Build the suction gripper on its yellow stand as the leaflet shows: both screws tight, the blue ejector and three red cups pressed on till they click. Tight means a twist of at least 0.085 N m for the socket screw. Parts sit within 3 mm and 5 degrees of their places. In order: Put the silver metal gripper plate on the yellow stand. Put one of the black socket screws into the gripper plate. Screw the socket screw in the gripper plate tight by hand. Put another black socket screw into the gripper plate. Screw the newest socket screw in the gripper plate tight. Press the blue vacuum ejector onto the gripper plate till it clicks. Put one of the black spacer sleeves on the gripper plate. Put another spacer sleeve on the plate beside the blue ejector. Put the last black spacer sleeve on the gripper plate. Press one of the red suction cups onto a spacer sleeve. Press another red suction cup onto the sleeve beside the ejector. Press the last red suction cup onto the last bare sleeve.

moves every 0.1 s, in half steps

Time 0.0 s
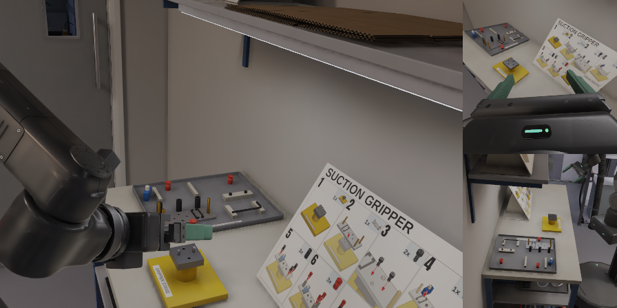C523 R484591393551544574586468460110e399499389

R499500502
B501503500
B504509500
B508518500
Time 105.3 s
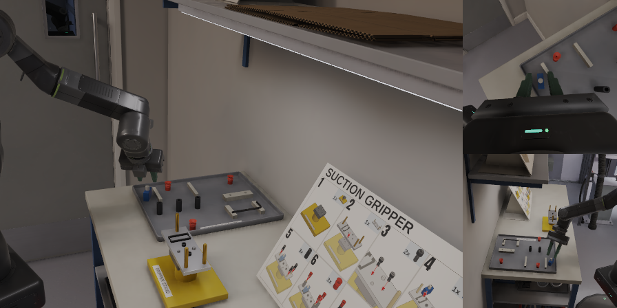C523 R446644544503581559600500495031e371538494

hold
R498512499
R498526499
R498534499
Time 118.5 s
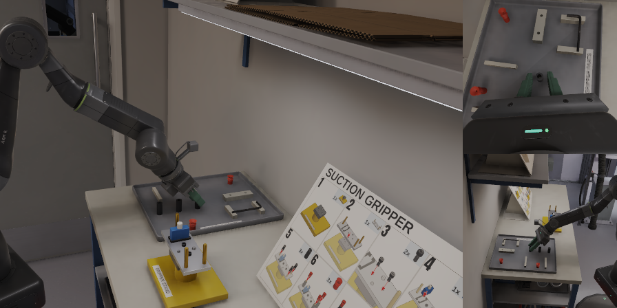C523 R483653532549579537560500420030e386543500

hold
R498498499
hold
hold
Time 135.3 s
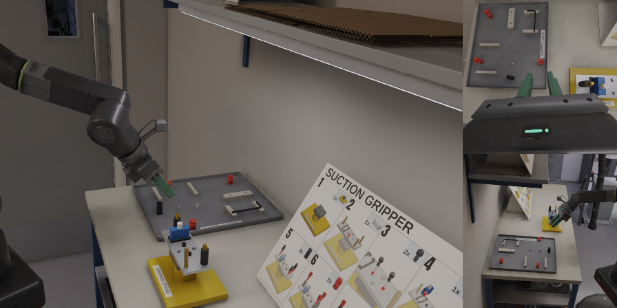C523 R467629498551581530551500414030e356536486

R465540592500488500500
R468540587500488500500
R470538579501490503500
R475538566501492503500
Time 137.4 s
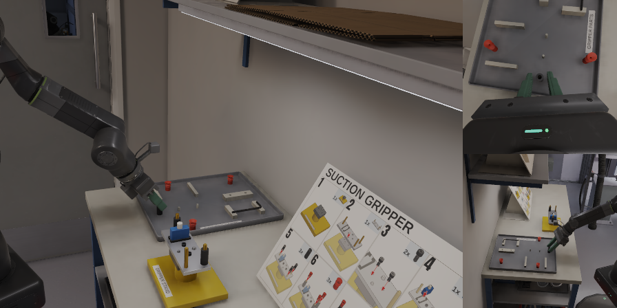C523 R458652521547581535560500420030e367537492

hold
hold
R500500500503500499470
hold
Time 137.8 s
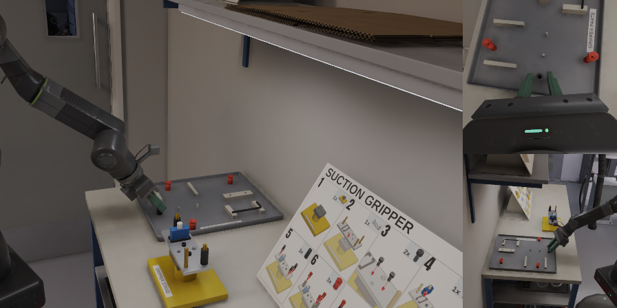C523 R458653521547581535560500420030e367537492

R498500499500500500500
hold
hold
hold
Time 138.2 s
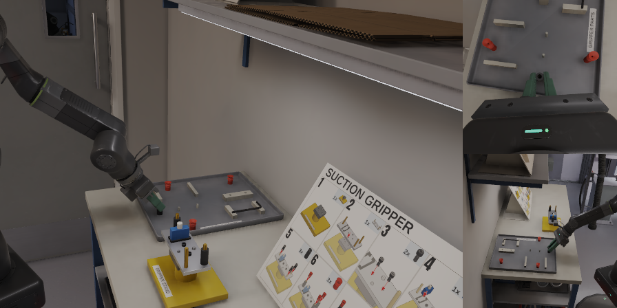C523 R458653521547581535560500420015e367537492

hold
hold
R500476500
R500450500
R501422494
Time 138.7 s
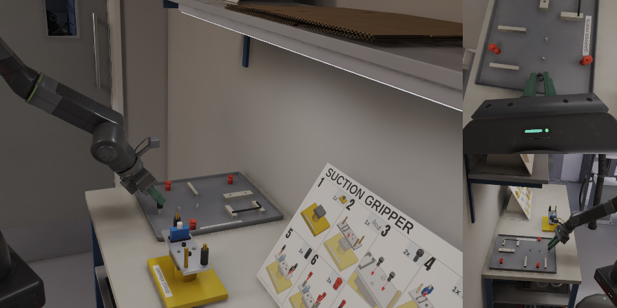C523 R458646521547581535560500420015e363537491

R504406484500502500500
R511404463500508500500
R519416442500512500500
R527438419500516500500
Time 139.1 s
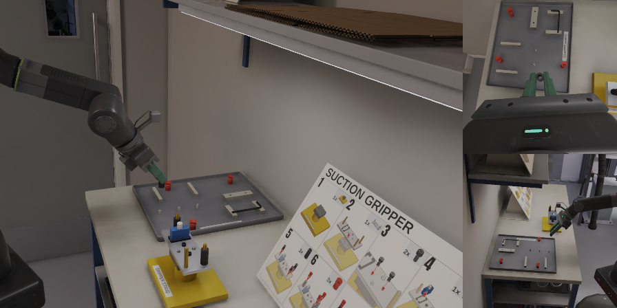C523 R461627511549581533555501416015e351536486

R533458402498520499500
R534472396498520499500
R535478394500520500500
R536480392500522500500
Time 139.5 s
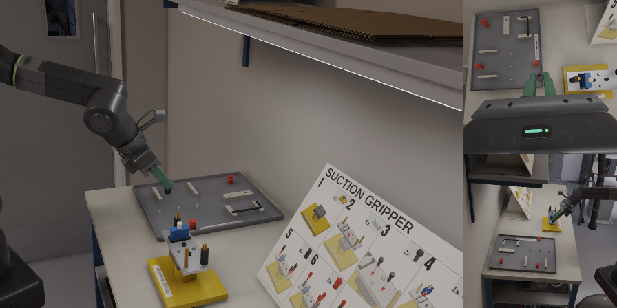C523 R469620488554581525541501409015e352536486

R536482392497522501500
R533484393497522501500
R533488393498522499500
R534488391498522499500
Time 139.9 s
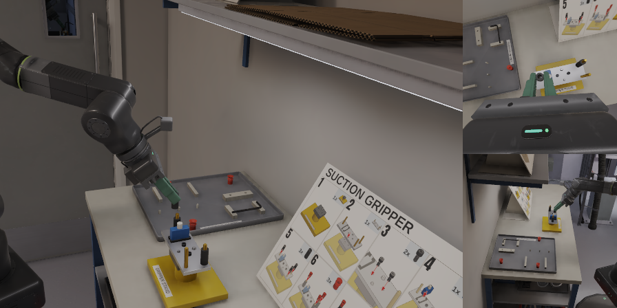C523 R476617464557581516526500404015e359536484

R535490394498522499500
R531492401500520500500
R528492413500518500500
R522498428498514499500
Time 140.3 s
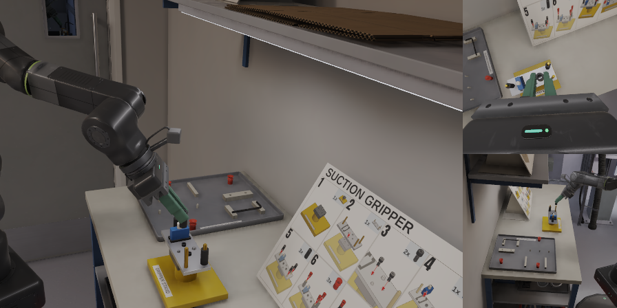C523 R483615443558581508512501401015e369538480

R516508443498512499500
R510522464498508499500
R506530485
R502522496500502500500
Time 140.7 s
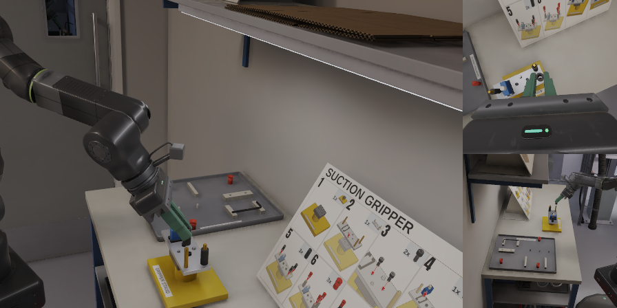C523 R485620437558581505508500400015e374539477

hold
R497500501
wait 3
R498498504
hold
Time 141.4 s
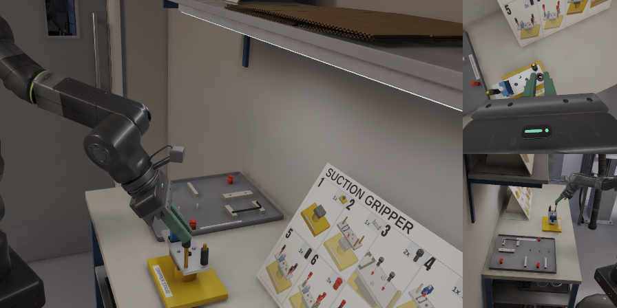C523 R485621436558581504507500400015e375539476

hold
hold
R499504502
R499510502
R499512502
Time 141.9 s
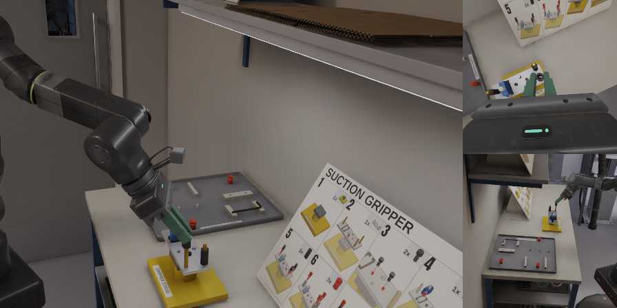C523 R485622437558581504507500400015e375539476

R497510501
hold
hold
hold
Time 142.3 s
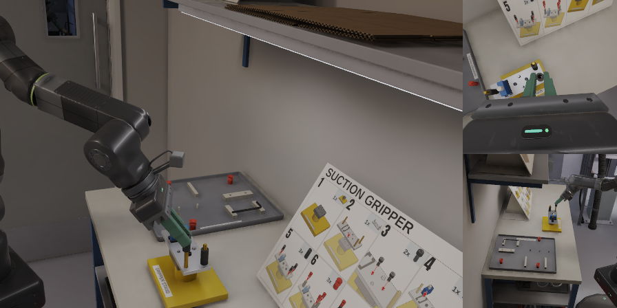C523 R485623437558581505507500400015e376539476

R499510502
R499524502
R499532502
R497534501
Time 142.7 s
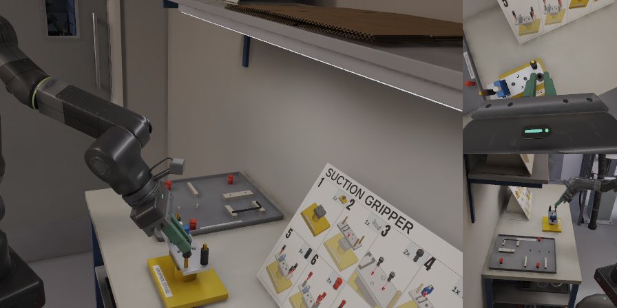C523 R485628437558581504507500400015e377540476

R497532501
R499526502500500500510
R499514502500500500506
hold
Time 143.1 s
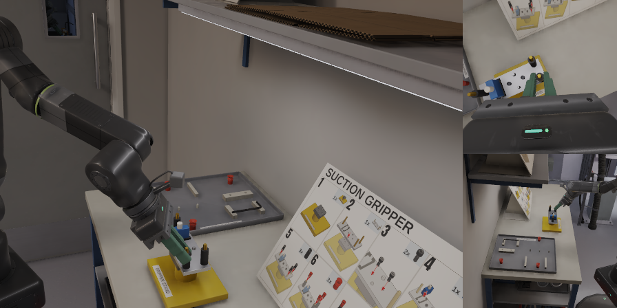C523 R485634437558581505507500400015e380541475

hold
hold
hold
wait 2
R497478501
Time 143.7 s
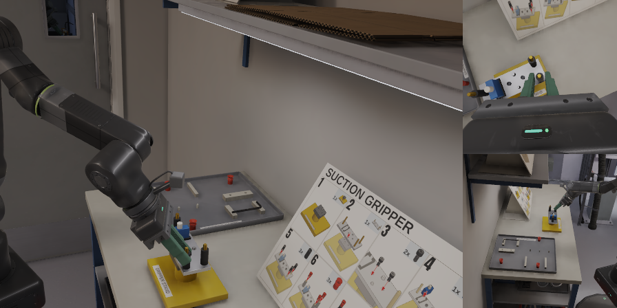C523 R485634437558581505507500400021e380541475

R499454506498498499512
R501436528498496499500
R507432551501492498500
R511456578501488498500
